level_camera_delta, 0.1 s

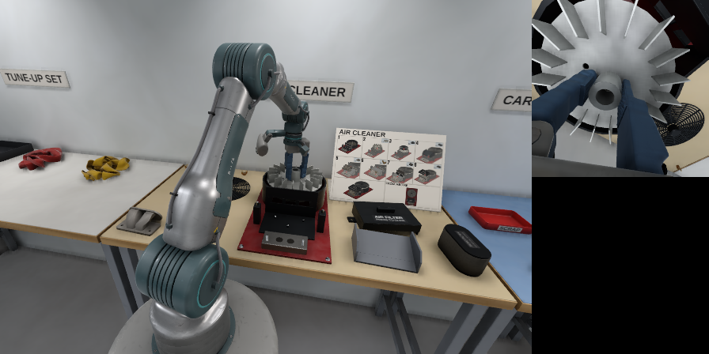R 104 425 860, -1 100 -1, -98 -1 -22, 38. Base. Camera 536, 1 45 89, 100 -2 0

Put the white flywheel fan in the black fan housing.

R501505500500500500463 B500500500
